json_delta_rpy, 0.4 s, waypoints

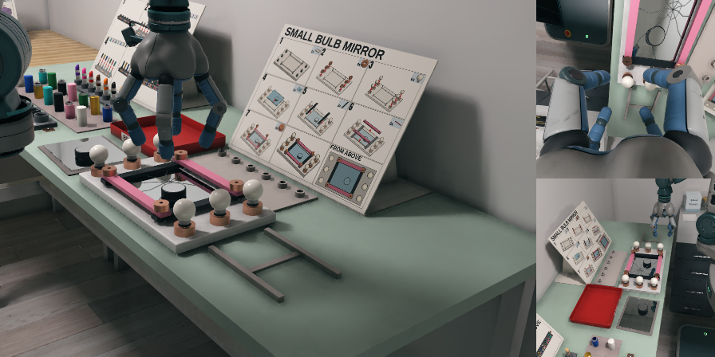R 406 -226 177, 0 0 -100, 80 -60 -1, 79, tips 0 -47 157, 51 0 158, 0 51 158, -51 0 158. Camera -69 -1047 501, 58 72 -38, 79 -62 4

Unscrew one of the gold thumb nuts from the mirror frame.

{"arm": {"position": {"x": 1.5, "y": 2.8, "z": -5.1}, "rotation": {"roll": -0.3, "pitch": -0.1, "yaw": -5.1}, "grip": 0.26, "thumb": {"thumb_x": 0.0, "thumb_y": 19.7, "thumb_z": 0.0}, "index": {"index_x": -20.0, "index_y": 0.0, "index_z": 0.1}, "middle": {"middle_x": 0.0, "middle_y": -20.0, "middle_z": 0.1}, "ring": {"ring_x": 19.0, "ring_y": 0.0, "ring_z": 0.1}}}
